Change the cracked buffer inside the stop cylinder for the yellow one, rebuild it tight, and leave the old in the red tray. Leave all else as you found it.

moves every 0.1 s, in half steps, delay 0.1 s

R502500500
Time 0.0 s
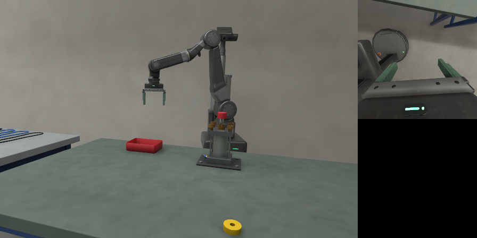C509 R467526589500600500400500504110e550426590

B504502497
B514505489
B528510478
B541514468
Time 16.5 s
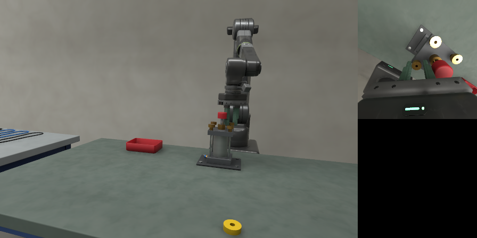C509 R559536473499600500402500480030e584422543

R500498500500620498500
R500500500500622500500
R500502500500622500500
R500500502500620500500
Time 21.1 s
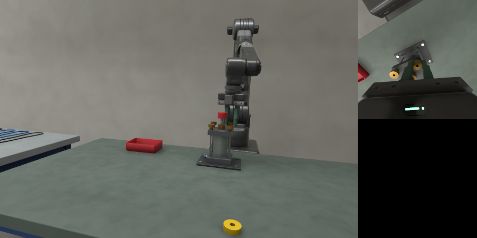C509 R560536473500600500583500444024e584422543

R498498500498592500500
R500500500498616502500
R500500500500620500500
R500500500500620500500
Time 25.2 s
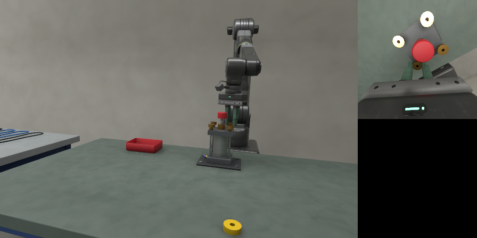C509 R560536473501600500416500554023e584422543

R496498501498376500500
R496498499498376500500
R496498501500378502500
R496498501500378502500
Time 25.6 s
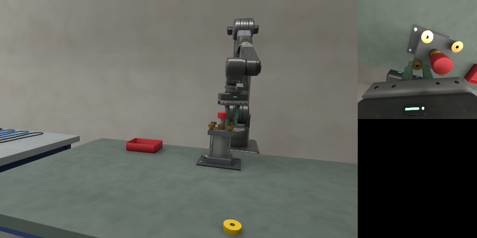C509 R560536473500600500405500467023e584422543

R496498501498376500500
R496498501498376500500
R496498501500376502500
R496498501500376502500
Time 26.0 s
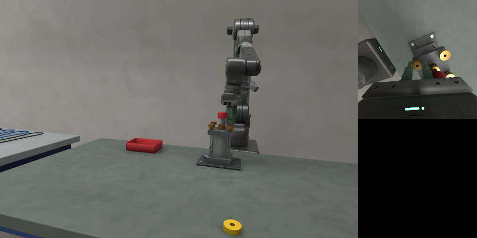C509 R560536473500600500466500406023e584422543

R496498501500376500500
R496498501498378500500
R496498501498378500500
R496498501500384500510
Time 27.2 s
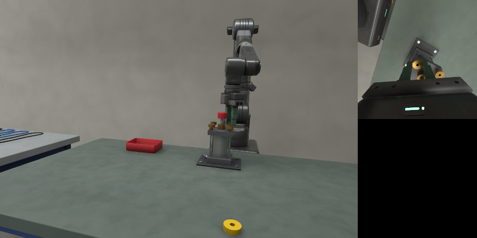C509 R559536473500600500509500400030e584422543

R500500502500622500500
R500498500500622500500
R500498500500620500500
R500500500500620500500
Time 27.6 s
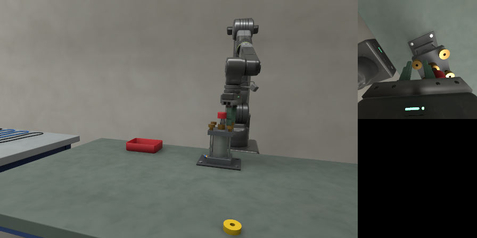C509 R559536473500600500428500431030e584422544

R500500502500620500500
R500500500500622500500
R500500500500622500500
R500500500500620498500
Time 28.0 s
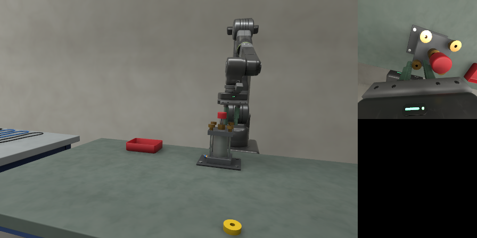C509 R559536473499600500401499513030e584422544

R500498502500620498500
R500498502500622500500
R500500500500622500500
R500500500500620500500
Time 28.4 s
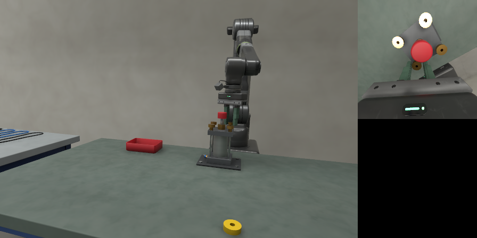C509 R559536473500600500458500591030e584422544

R500500500500620500500
R500500500500620500500
R500500500500620500500
R500500500500622500500
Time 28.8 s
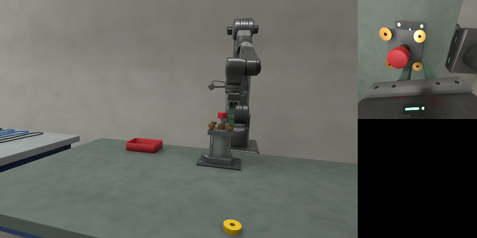C509 R559536473500600500534500594030e584422543

R500500502498622500500
R500500502498612500470
R500498500500572500500
R500498500500530500500
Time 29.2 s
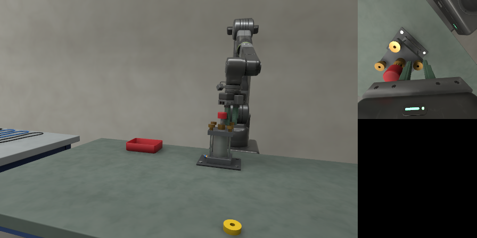C509 R559536473500600500592500538030e584422544

hold
hold
R498500498500498500500
hold
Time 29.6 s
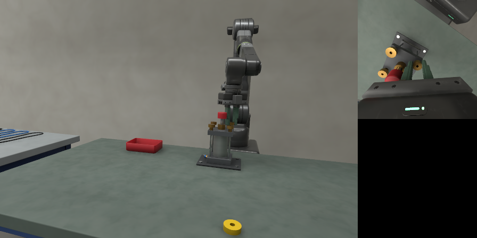C509 R560536473500600500595500532023e584422544

hold
R498500498500448500500
R498500498500398500500
R498498498500380500500
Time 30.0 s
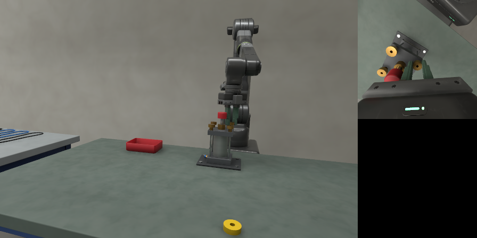C509 R559536473500600500584500554023e584422544

R498498498500378500500
R498498498500376500500
R498498500500376500500
R498498500500378500500
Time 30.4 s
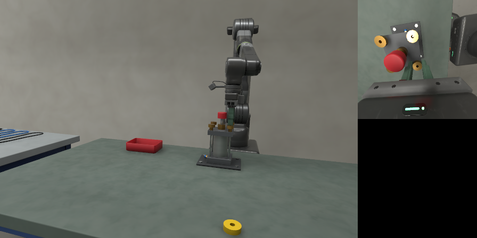C509 R559536473500600500511500599023e584422543

R498498500500378500500
R498498500500378500500
R498498502500376500500
R498498502500376500500
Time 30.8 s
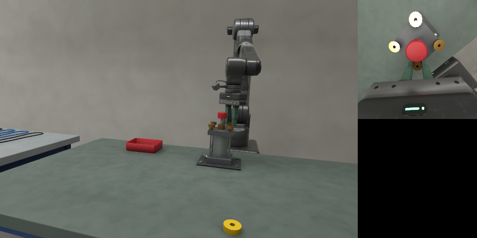C509 R559536473500600500429500571023e584422543

R498498502500378500500
R498498502500378500500
R496498503500378500500
R496498503500378500500
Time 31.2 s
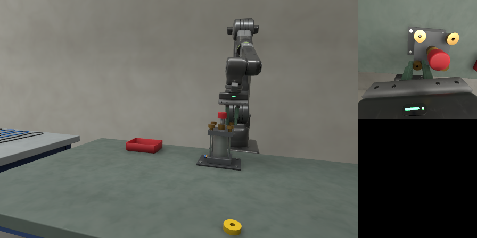C509 R560536473500600500401500488023e584422544

R496498503500376500500
R494498503500376500500
R494498503500378502500
R494498503500378502500
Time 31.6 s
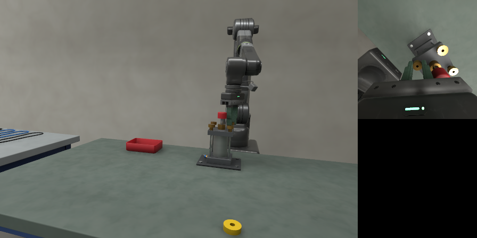C509 R560536473501600500447500415023e584422544

R494498501500378502500
R494498501500378502500
R494498501498378502500
R494498501498376502500
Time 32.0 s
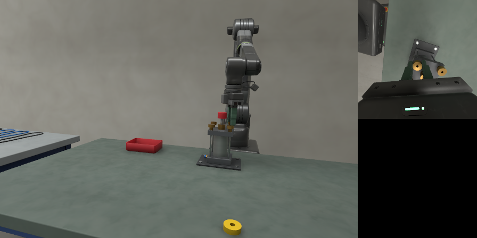C509 R560535473501600500533500406023e584422544

R494498499498382502500
R494496499500406502500
R496492499500434502500
R496492499498464502500
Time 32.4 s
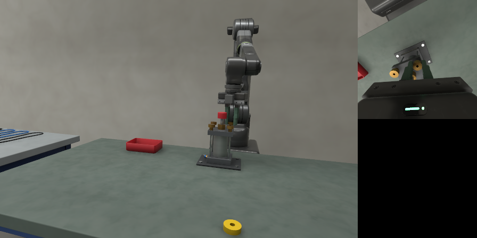C509 R560535473501600501589500454023e584422544

hold
R500500500500498500500
R500500500
R500498500500502500500
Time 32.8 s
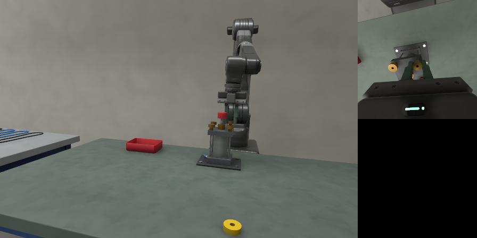C509 R559534473500600500593500464023e584422544

R500486502500512500500
R502474500500526500500
R514470498500554500500
R529478493500580500500
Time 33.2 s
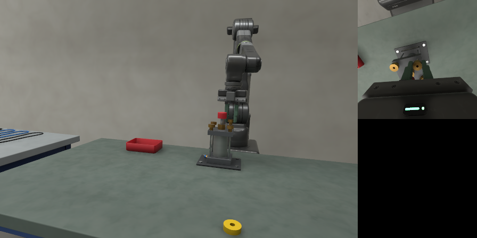C509 R560530473500600500583500444023e585422547

R551506487500598498500
R568534480500606498500
R579554476500608500500
R581564476500608500500
